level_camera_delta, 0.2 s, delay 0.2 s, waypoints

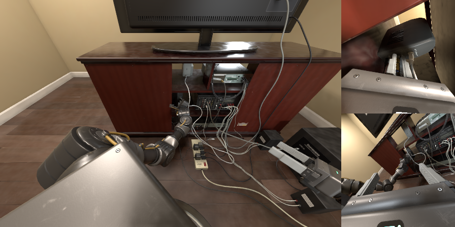R 345 323 197, -51 7 85, 79 43 44, 110. L 80 554 763, -4 26 97, 55 -80 23, 11. Head 45 41. Camera 811, 0 66 75, 100 0 0

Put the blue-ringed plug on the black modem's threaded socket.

R500500500 L493501488499509501489 E501500
